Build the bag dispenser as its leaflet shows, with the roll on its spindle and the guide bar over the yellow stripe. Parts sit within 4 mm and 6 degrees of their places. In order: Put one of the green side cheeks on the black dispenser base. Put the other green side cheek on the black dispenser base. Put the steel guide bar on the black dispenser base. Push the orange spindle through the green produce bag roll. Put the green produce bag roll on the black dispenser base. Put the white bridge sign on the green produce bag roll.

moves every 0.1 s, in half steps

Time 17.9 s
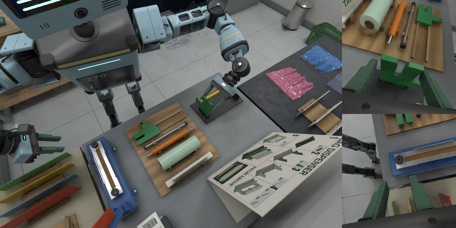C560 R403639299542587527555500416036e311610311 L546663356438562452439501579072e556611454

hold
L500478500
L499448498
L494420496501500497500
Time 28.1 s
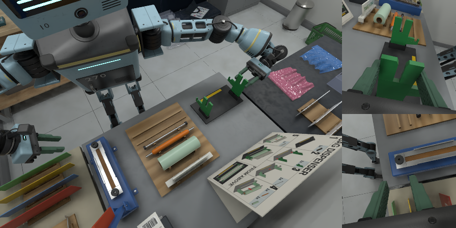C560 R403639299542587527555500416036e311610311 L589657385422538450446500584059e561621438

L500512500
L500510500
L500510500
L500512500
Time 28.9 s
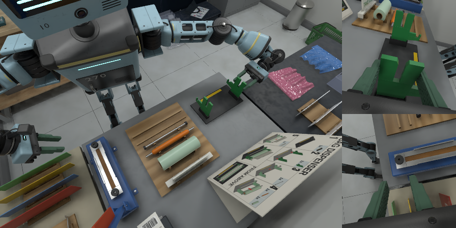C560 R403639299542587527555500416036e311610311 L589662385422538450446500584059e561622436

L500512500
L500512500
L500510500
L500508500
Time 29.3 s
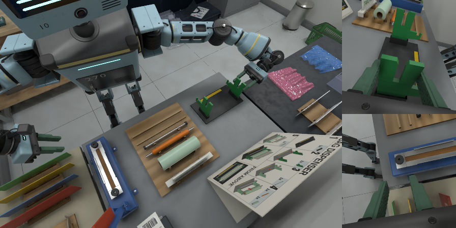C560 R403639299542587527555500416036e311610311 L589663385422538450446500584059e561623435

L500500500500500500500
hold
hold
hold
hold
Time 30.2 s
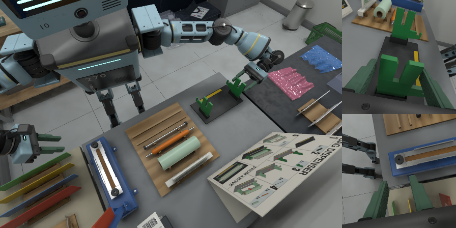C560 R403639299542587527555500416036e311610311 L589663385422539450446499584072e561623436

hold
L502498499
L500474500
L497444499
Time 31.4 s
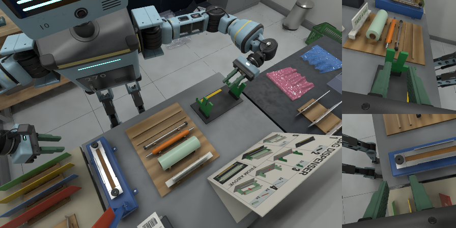C560 R403639299542587528555500416036e311610311 L562642368427550453446500584026e556617454

L406506441508500488500
L408508440510500487500
L406512441509500485500
L407514443507500486500
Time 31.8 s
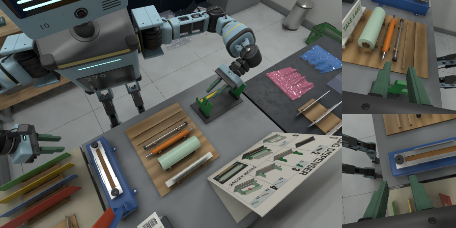C560 R403639299542587527555500416036e311610311 L542644355433560457446500584026e557616453

L409516442507500486500
L409520442510500487500
L409524444510500487500
L409526444509500485500e517498429
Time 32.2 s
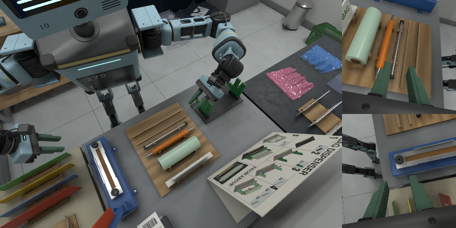C560 R403639299542587527555500416036e311610311 L523648342440570461446500584026e560617442

L412528445507500486500e515494421
L412532445507500486500
L412540445510500487500
L412538445508500488500
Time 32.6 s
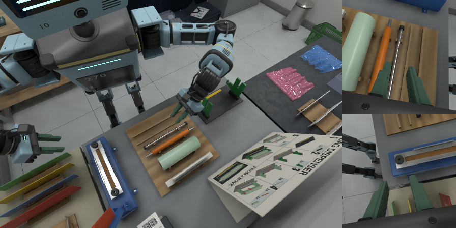C560 R403639299542587527555500416036e311610311 L504655330447578466446500584026e562616422

L416542448506500489500e490498395
L419542451503500492500e484498400
L433534458e481500419
L451526469501498497500
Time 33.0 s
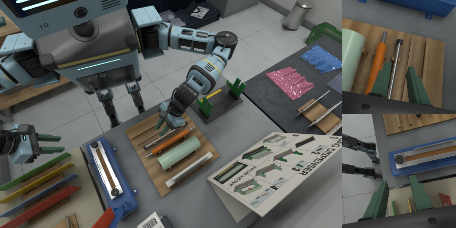C560 R403639299542587527555500416036e311610311 L487663320450581468446500584026e560617401

L473514484
L491506495500500500500
L500500500
hold
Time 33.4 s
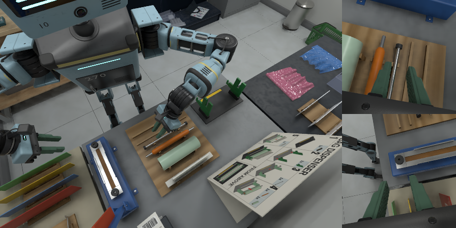C560 R403639299542587527555500416036e311610311 L485665318451581468446500584026e559617397

L500502500
L501518497
L501538497
L501556497501498502500
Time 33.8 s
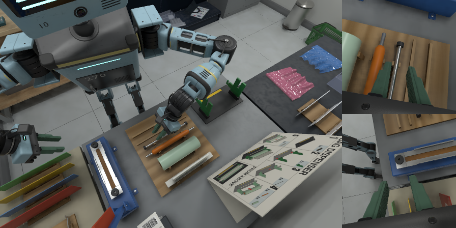C560 R403639299542587527555500416036e311610311 L485670318451581468446500584026e558619397

L501568497
L500564500
L500550500
L500538500
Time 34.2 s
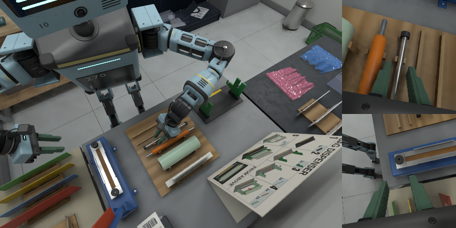C560 R403639299542587527555500416036e311610311 L485682317451581468445500584026e558624396

L500530500
L500516500
L500506500
hold
L500502500500500500473
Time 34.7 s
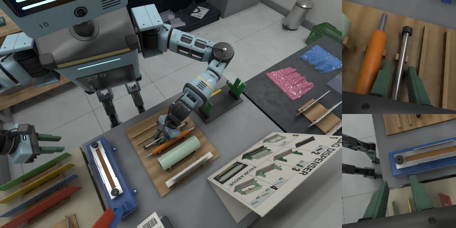C560 R403639299542587527555500416036e311610311 L485685317451581468445500584026e558626396

hold
hold
hold
hold
hold
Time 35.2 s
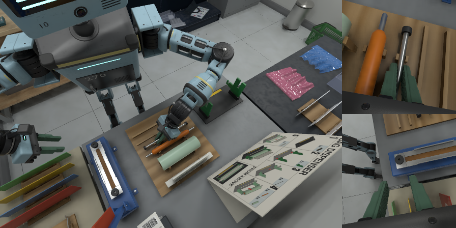C560 R403639299542587527555500416036e311610311 L485685317451581468445500584009e558626396

L500474500e501484497
L501444502e503470501
L503416503e507460510
L508402508
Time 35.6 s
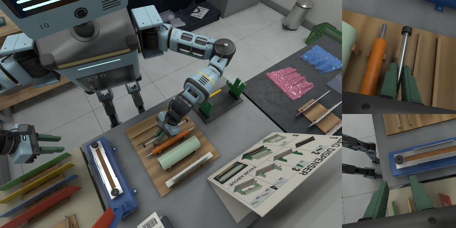C560 R403639299542587527555500416036e311610311 L486675318451581468445500584009e559621397

L522400519
L536408532
L552428549
R504500500 L566450560
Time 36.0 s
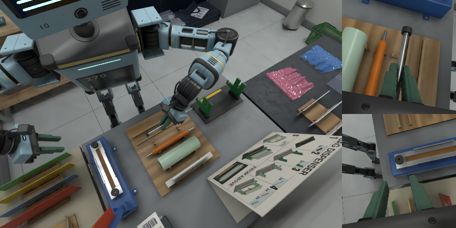C560 R403639299542587527555500416036e311610311 L493656325451581467445500584009e561615408

R529502500 L574466568
R557506501 L577476571
R584512502 L579488570
R601514501 L580496572
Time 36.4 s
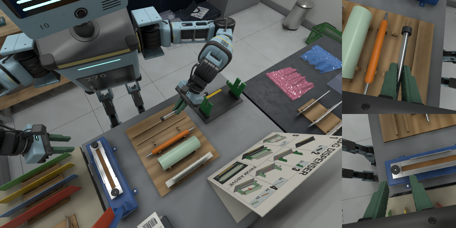C560 R412640299542587527555500416036e320610306 L507650338451581467445500584009e562615430

R608516502e592490457 L580498572
R610518501 L580500572502500499500
R609520500 L580500572
R607526500 L578500573e477512571
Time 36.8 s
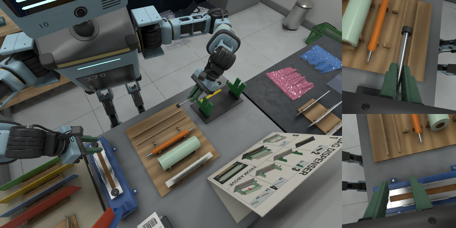C560 R438644300541587528555501416036e340609297 L526650356451581468445500584009e558616450

R606528501e597504481 L577498571e474514564
R606534501e597504487 L577502571e475512557
R603536500 L576516567e474506551
R597552501 L569536561e477508543
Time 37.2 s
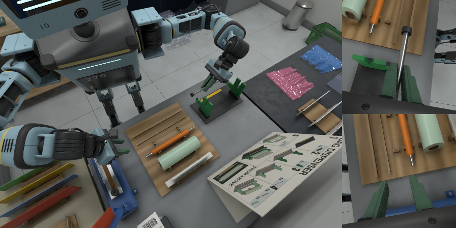C560 R460652300541587528555501416036e362611295 L542652371451581468445500584009e552619463

R588562500 L547556542
R572570501 L522570521
R545566498 L505566506502500499500
R520554496 L501548502
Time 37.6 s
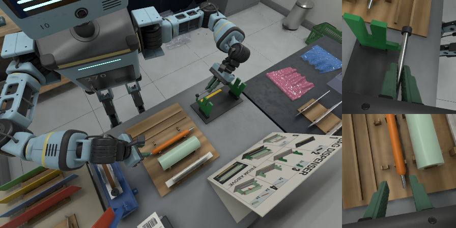C560 R476665301541587528555501416036e377618296 L549665377451581468445499584009e550619467

R505530498 L501526502
R500510500
hold
hold
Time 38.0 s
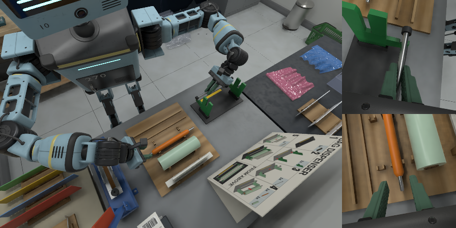C560 R477669300542587527555500416036e377620296 L549668377451581469445499584009e550619467

hold
L503498501498500505500
L505500502495500509500
L504504500494500507500
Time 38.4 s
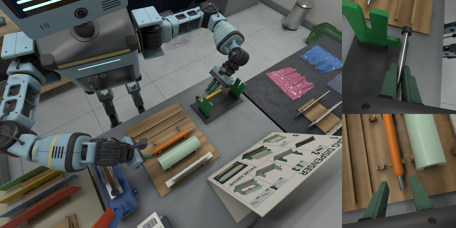C560 R477669300542587527555500416036e377620296 L550668377448579467445499584009e550619467

L502508499497498503500
L500510500499498503500
L498508501
L495506498
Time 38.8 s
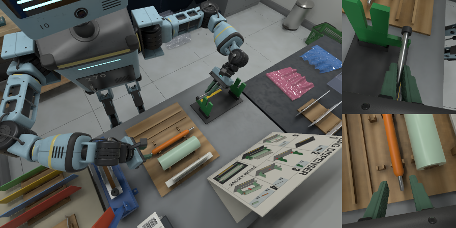C560 R477669300542587527555500416036e377620296 L550670377447577465445499583009e549619467

L494506496502502499500
L497508497505502496500
L500510500505500491500
L500512500505500491500
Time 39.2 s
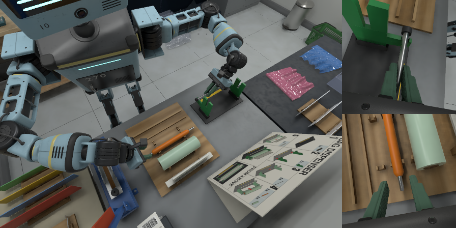C560 R477669300542587527555500416036e377620296 L549672377449579468445499584009e550619466

L501510502504500494500
L503508501
L503506501
L503508501
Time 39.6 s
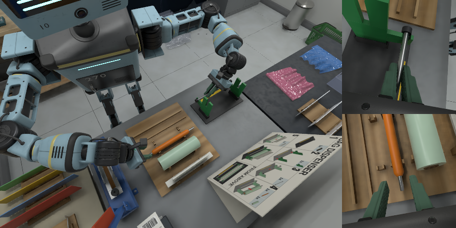C560 R477669300542587527555500416036e377620296 L549674377451581469445499584009e550619466

L501510502
hold
hold
L500498500
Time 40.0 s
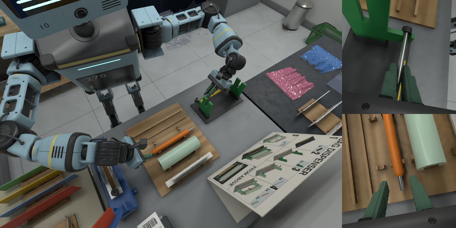C560 R477669300542587527555500416036e377620296 L549675377450581469445499584009e550619466

hold
hold
L500500500
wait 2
R501526502 L502500499500500500518
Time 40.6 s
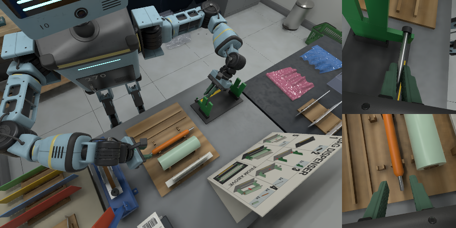C560 R477669300542587527555500416036e377620296 L549675377451581469445499584012e550618466

R502552505
R502566505
R501560502 L500496500
R500550500 L500474500
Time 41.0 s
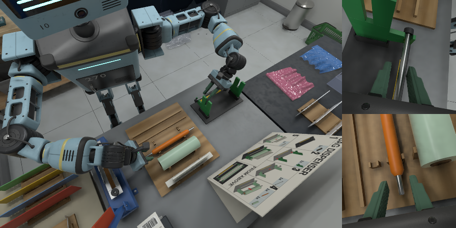C560 R477683301542587528555500416036e378627297 L550674377451581469445499584027e550618466

R500536500 L500446500
R500518500 L499420498
R500506500500500500464 L497406497
L492402486502500499500
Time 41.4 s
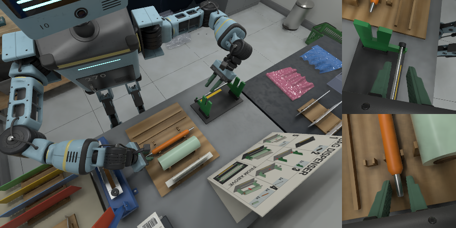C560 R477686301542587528555500416019e378629297 L549657377451581469445499583027e550618466

L484410470501500497540
L470438443501500497540
L459466422501500497540
L451488410503502497531
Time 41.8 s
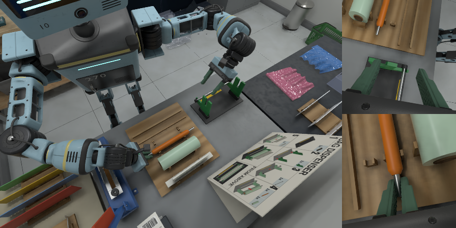C560 R477686301542587528555500416009e378629297 L542645363453583470445499583069e555616456

L450500408
R500488500 L450506408501500497500
R498472501 L453506409500500496500
R498448501 L453506409500500496500e517494409
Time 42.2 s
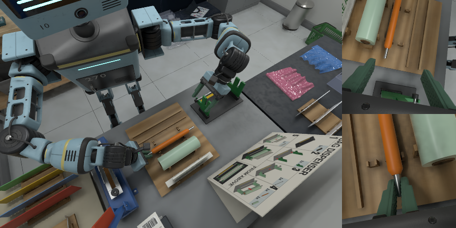C560 R477684301541587527555500416009e378628297 L533645346454584471446499584078e561616437

R493432499 L450508408e509488402
R479422496 L450508408501500497500
R460424494 L451512410500500496500
R436440489 L451514410500500496500
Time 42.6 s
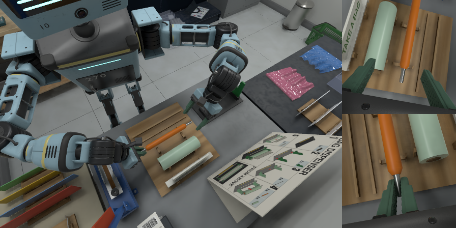C560 R471666300541587527555500416009e373620295 L521648323457586472446500584078e562614415

R418460488 L451512410500500496500
R408480486e411488498 L452514412
R410490485e414492503 L456514415
R425496489 L464512433
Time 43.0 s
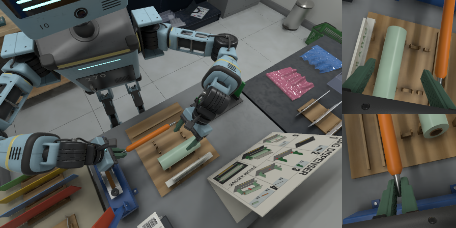C560 R454663297542587527555500416009e355617295 L512650307458586473446500584078e558614395

R444498492 L475508454
R470500496 L489506476
hold
R501498502
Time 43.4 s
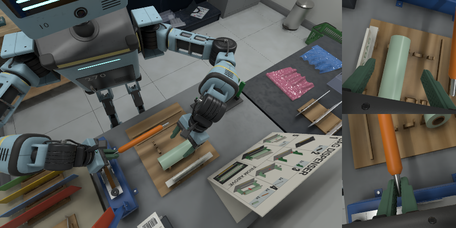C560 R446662296541587527555500416009e348617295 L509652300458586473446500584078e555614388

hold
L498504501
R500498500501500497500 L498526501502500499500
L501556502
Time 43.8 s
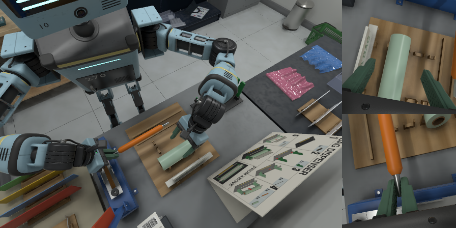C560 R446662296542587527555500416009e348617296 L509655300458587473446500584078e555615388

R502500499 L503584501e502526505
L502594499
L500590500
L499578503
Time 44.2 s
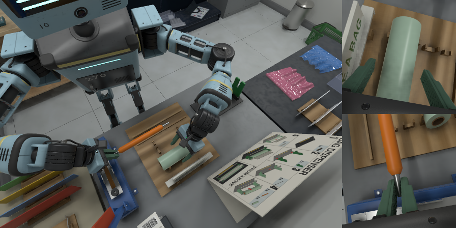C560 R446662296542587527555500416009e348617295 L509674300458587473446499584078e555622388

L501556502
L500538500
L500520500
hold
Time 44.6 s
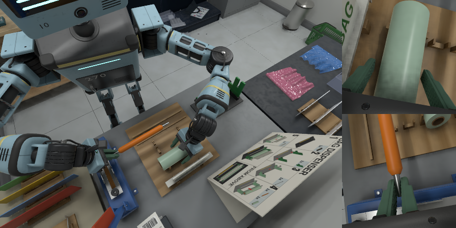C560 R446662296542587527555500416009e348617295 L509682300458587473446500584078e555626388

hold
L500500500499500498460
L500500500499500498460
L500498500500500500460
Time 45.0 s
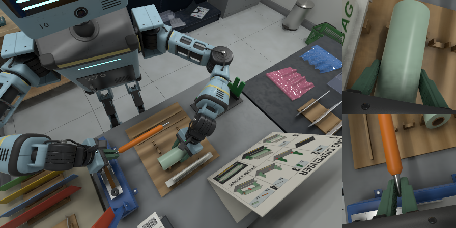C560 R446662296542587527555500416009e348617295 L510682300459587473446500584058e555626388

L500498500500500500460
L500498500500500500490
L500498500500500500490
L500498500500500500490
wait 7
L500496500
hold
hold
L500498500
L500494500
L500470500
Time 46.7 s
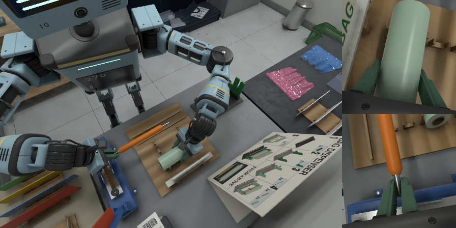C560 R446662296542587527555500416009e348617295 L510681300459587473446500584058e555625388

R498496501 L501442502
R497486499 L508418508
R498474496 L519404518
R499464492 L539406533e517460538
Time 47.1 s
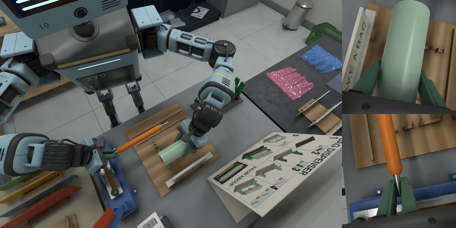C560 R446660296542587527555500416009e348616296 L511665302459587473446501584058e556620391

R499458492 L553422546e520466555
R499456492 L564444559501500502500
R499458492 L568454568
R499472494 L556468582
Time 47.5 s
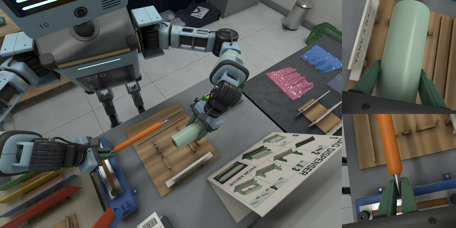C560 R446650293542587527555500416009e348612296 L526651317458587473446500584058e561615405

R500476496 L538470590
R499486498 L507480595
L483488595
L472494574
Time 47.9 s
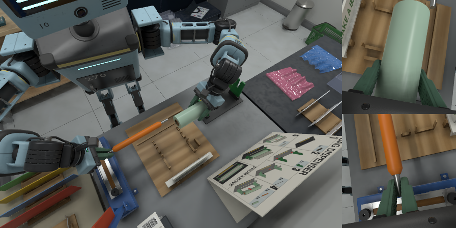C560 R446648293542587527555500416009e348611296 L527648334459587473446500584058e562615424

L473496552
L483500525
hold
hold
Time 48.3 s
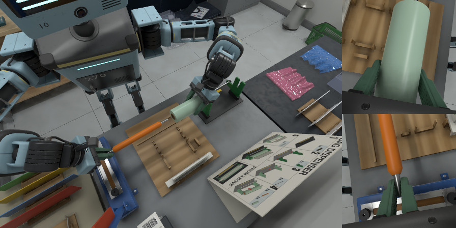C560 R446648293542587527555500416009e348611296 L523648341458587473446500584058e562615430

L500498500
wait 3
L499500503
hold
L500498500
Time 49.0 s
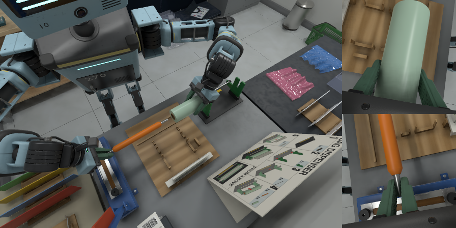C560 R446648293542587527555500416009e348611296 L523648341458587473446500584058e562615430

hold
hold
R518498512
R537498523 L500500500
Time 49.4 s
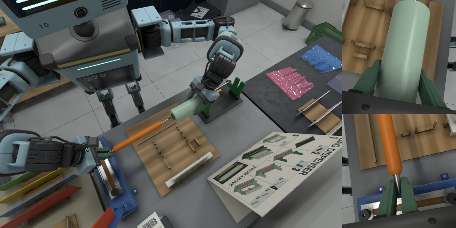C560 R446648293542587527555500416009e350611295 L523648341458587473446500584058e562615430

R543498529 L501500502
R541498528
R540498526
R540500526e532490499
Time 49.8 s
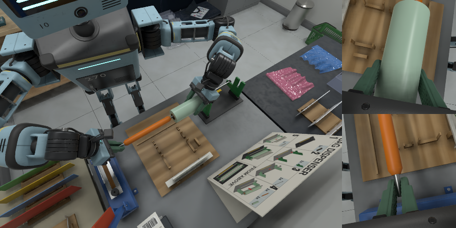C560 R456648300541587527555500416009e357610295 L523648341458587473446500584058e562615430

R550500533501500497500
R558498538
R570496545 L500496500498500501500
R577498549
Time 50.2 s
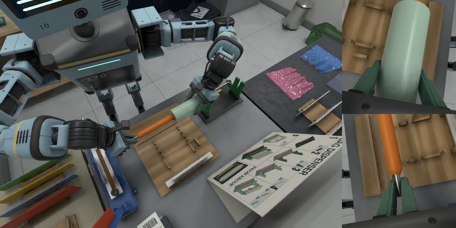C560 R466648306542587527554500416009e369608295 L523648341458587473446500584058e562615430

R580500552
R578500553
R578500553
R575498550
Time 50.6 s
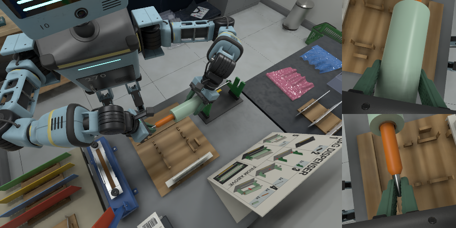C560 R485648319542587527554500416009e386607299 L523648341458587473446500584058e562615430

R562498540
R542500530
R521500517
hold
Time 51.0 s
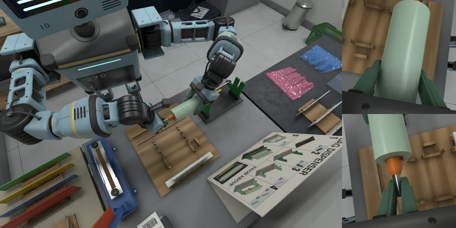C560 R496648325542587527554500416009e396607303 L523648341458587473446500584058e562615430

hold
hold
R507500506
R516500511
